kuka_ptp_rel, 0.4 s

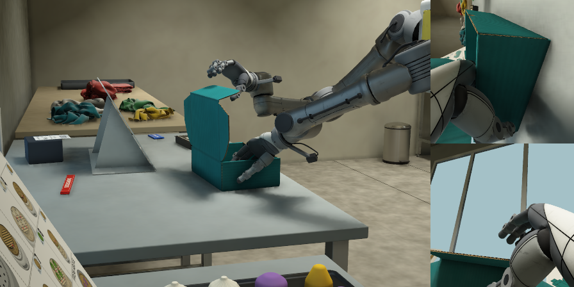R joints 22 40 -23 94 -27 9 100, 721 -202 1049, 57 73 -38, 57 -2 82, 75, tips 11 6 134, 25 97 136, 6 96 135, -12 97 132. L joints 69 36 -89 69 -104 9 129, 747 8 816, 72 -1 -70, 2 100 1, 24, tips 15 -31 134, 24 -71 135, 6 -70 135, -12 -71 131. Torso joints 722. Base. Camera 1225 1448 1182, -27 -95 -18, -96 27 0

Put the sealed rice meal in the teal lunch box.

R: PTP_REL {A1 -0.08, A2 0.17, A3 -0.02, A4 0.30, A5 0.02, A6 -0.17, A7 0.11}
R: GRIP(74.5)
L: PTP_REL {A1 -0.51, A2 0.15, A3 1.07, A4 0.54, A5 -1.89, A6 0.76, A7 1.13}
L: GRIP(24.3)
